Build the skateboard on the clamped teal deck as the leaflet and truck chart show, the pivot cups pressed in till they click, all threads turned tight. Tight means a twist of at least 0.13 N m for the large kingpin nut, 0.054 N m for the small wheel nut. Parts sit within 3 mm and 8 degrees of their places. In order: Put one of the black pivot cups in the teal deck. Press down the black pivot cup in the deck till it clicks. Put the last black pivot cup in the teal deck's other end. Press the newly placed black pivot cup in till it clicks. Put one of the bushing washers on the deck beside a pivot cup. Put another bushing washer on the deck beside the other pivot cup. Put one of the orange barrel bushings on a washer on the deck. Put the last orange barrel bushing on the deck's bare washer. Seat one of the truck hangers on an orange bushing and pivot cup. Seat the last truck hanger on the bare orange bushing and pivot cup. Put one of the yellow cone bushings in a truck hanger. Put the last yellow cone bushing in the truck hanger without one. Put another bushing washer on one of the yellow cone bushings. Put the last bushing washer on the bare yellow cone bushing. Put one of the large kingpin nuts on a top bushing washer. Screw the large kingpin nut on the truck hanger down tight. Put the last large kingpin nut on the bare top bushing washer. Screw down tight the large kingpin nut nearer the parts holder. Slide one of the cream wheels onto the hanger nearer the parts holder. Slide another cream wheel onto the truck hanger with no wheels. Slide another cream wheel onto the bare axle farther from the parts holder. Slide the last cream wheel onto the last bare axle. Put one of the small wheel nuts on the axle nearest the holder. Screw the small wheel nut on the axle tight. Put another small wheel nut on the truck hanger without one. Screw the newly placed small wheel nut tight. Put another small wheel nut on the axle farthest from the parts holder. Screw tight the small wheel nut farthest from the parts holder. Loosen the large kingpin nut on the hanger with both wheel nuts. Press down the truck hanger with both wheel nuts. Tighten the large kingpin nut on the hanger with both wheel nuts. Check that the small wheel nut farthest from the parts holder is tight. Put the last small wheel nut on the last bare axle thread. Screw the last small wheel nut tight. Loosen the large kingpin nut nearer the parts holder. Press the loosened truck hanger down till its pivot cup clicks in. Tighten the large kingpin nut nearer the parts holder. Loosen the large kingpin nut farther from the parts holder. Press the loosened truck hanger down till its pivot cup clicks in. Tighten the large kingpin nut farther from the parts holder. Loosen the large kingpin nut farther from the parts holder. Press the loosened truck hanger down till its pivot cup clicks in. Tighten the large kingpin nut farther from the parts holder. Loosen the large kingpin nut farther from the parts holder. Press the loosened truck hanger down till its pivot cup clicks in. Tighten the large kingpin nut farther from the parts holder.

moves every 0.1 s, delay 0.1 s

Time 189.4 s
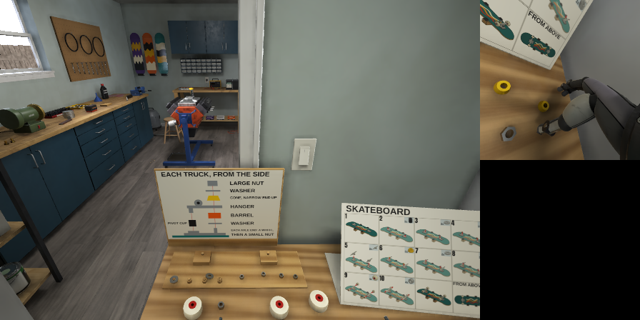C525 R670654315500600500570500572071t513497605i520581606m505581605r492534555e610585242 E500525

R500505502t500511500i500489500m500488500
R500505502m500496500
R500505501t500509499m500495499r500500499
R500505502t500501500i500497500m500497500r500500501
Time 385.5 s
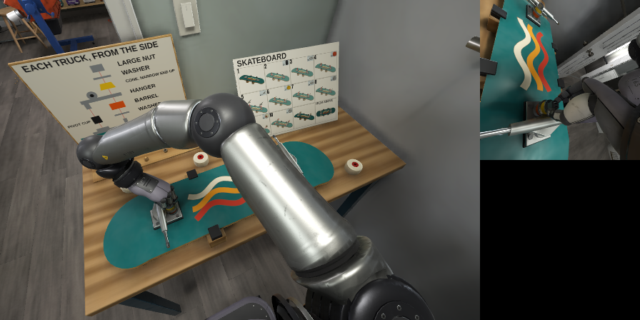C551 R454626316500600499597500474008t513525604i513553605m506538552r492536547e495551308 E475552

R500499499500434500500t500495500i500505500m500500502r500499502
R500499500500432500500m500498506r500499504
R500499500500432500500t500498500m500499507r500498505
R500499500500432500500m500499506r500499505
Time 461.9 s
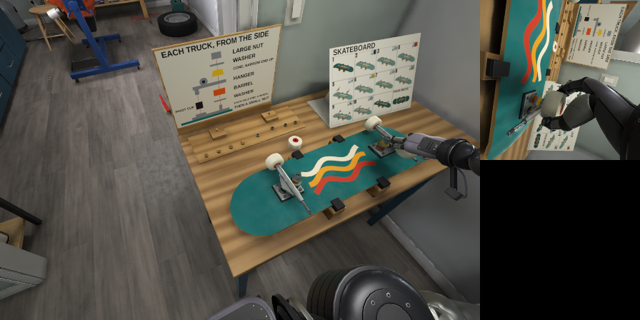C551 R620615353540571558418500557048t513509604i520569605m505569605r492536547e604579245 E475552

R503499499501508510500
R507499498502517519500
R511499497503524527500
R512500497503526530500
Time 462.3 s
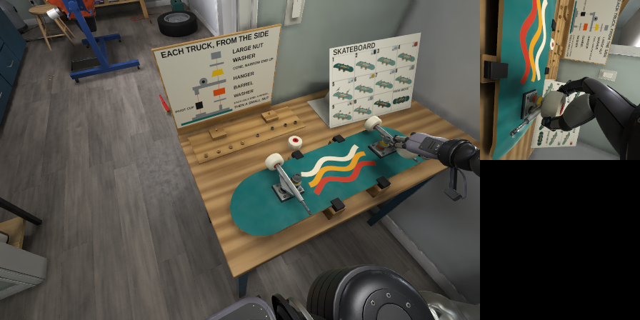C551 R621615353538574556422493563048t513509604i520569605m505569605r492536547e604580244 E475552

R513500496503526531500
R514500496503526530500
R514500496503527530500
R513500497503527530500
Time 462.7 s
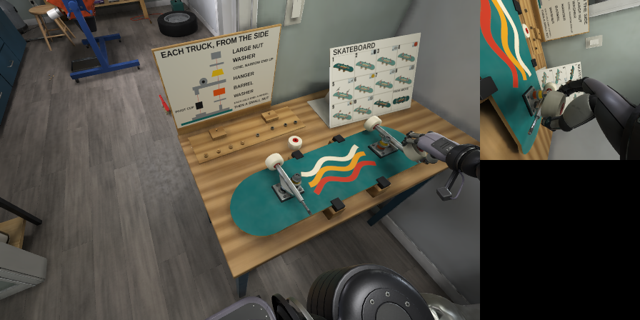C551 R625616351526584548451468581048t513509604i520569605m505569605r492536547e604579242 E475552

R513500496503527530500
R513500496503526530500
R513501496503526530500
R514501496503526531500
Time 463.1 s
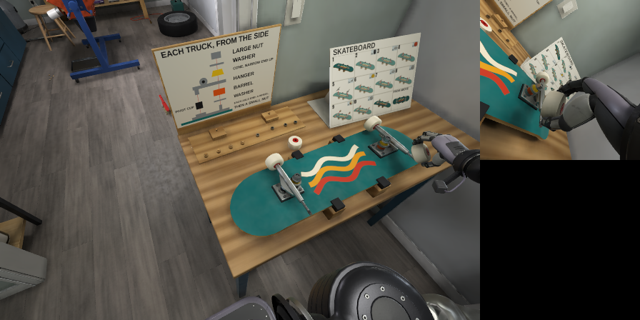C551 R629616350510589545492455589048t513509604i520569605m505569605r492536547e604575241 E475552

R514501496503526531500
R513501495503527530500
R513502495503527530500
R512502495503527530500
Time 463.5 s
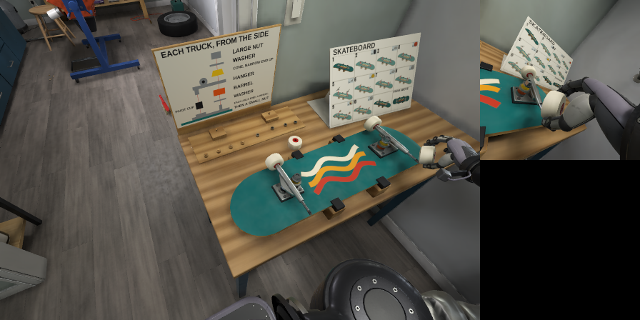C551 R634617349492587548534457584048t513509604i520569605m505569605r492536547e604568242 E475552

R513502495503526530500
R513502495503526530500
R513502495503526530500
R512503495503526529500
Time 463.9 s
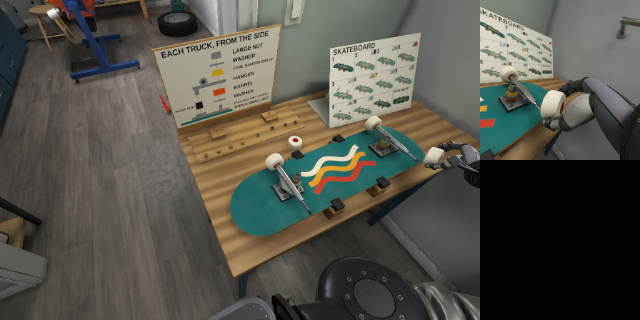C551 R638617347478581555570474566048t513509604i520569605m505569605r492536547e603559245 E475552

R509509496502521523500
R506517497501515516500t502516499
R504531498500509510500
R502540499500505506500
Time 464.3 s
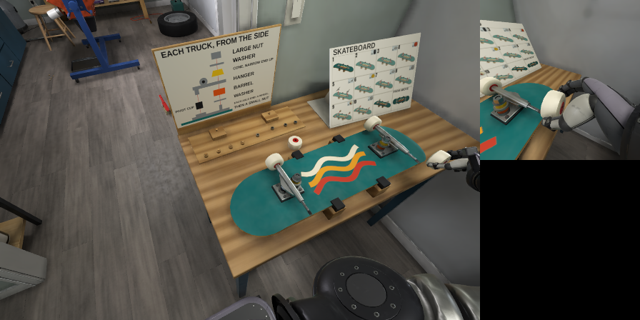C551 R642620346472572564589495545048t513509604i520569605m505569605r492536547e603555249 E475552

R500533500
R498519501
hold
hold
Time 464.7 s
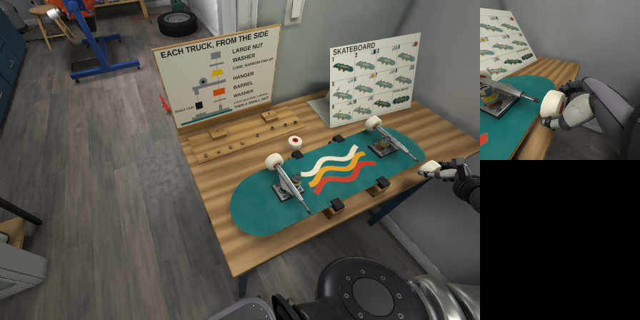C551 R642631346470570565591500541048t513509605i520569605m505569605r492536547e604563251 E475552

hold
R499499500
R498499502501500500500
R495498506503500501500
R494497508
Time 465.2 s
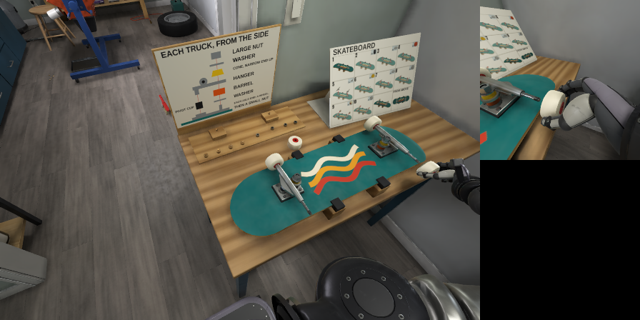C551 R642631346471570565591500541048t513509605i520569605m505569605r492536547e604563251 E475552

R494498507502500501500
R496498506
R496499507
R496499506
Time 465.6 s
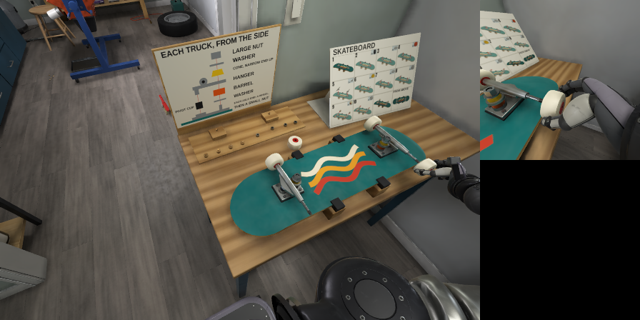C551 R641631348470568567591500541048t513509605i520569605m505569605r492536547e604564251 E475552

hold
hold
R498499501
hold
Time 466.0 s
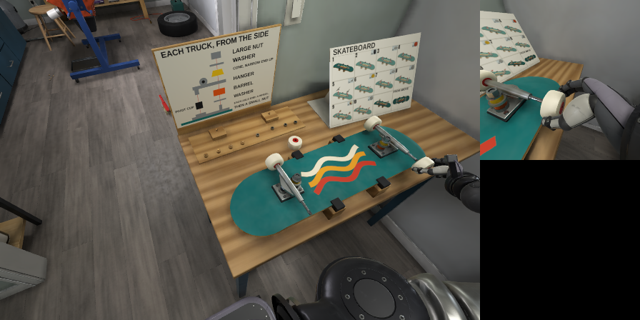C551 R640631350470568567591500541048t513509605i520569605m505569605r492536547e604564253 E475552

hold
hold
hold
R497498505
R494498511
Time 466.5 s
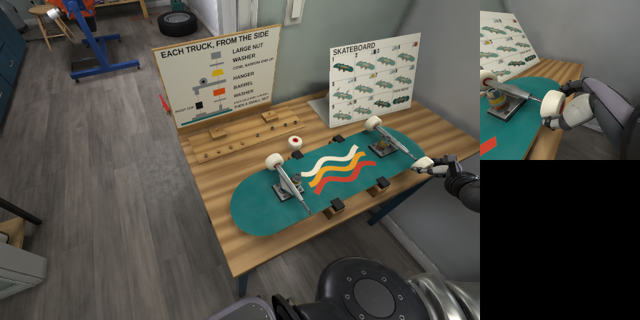C551 R640631350470568567591500541048t513509605i520569605m505569605r492536547e604564253 E475552

R492498516
R491499517t500516498
R491499517
R492499516
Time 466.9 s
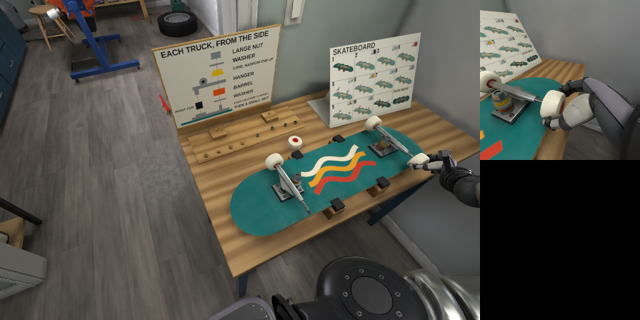C551 R638631354470568567591500541048t513509605i520569605m505569605r492536547e604563257 E475552

R494499511
hold
hold
hold
